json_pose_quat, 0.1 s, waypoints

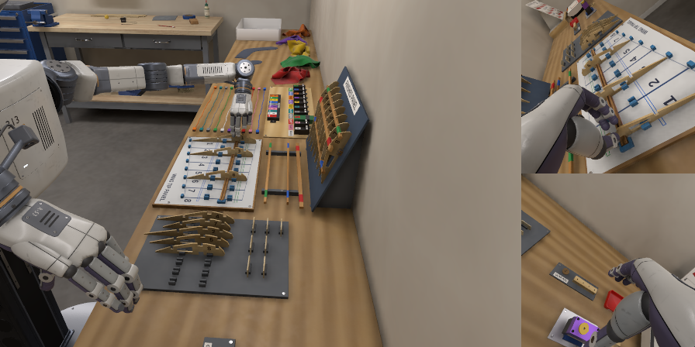R 450 -396 263, 0 -1 -100, 100 0 0, 96, tips 15 -12 123, 21 106 124, 4 106 125, -13 107 122, -28 104 102. L 522 498 49, -2 -9 -100, -1 100 -9, 10, tips 15 -34 124, 24 -60 126, 6 -59 125, -10 -40 64, -21 -39 58. Base. Camera 691 -707 646, -6 84 -54, 100 7 1
{"right": {"position": [0.450, -0.396, 0.263], "rotation": [0.004, 0.707, 0.707, -0.001], "gripper": 0.096, "thumb": [0.015, -0.012, 0.123], "index": [0.021, 0.106, 0.124], "middle": [0.004, 0.106, 0.125], "ring": [-0.013, 0.107, 0.122], "little": [-0.028, 0.104, 0.102]}, "left": {"position": [0.522, 0.498, 0.049], "rotation": [0.011, 0.006, -0.999, 0.043], "gripper": 0.010, "thumb": [0.015, -0.034, 0.124], "index": [0.024, -0.060, 0.126], "middle": [0.006, -0.059, 0.125], "ring": [-0.010, -0.040, 0.064], "little": [-0.021, -0.039, 0.058]}, "base": [0.000, 0.000, 0.000]}

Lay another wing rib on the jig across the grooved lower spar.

{"right": {"position": [0.451, -0.396, 0.263], "rotation": [0.000, 0.707, 0.707, 0.000]}, "left": {"position": [0.521, 0.474, 0.081], "rotation": [0.007, 0.006, -0.999, 0.036], "gripper": 0.009, "thumb": [0.015, -0.035, 0.124], "ring": [-0.010, -0.041, 0.065], "little": [-0.021, -0.039, 0.060]}, "base": [0.000, 0.001, 0.000]}
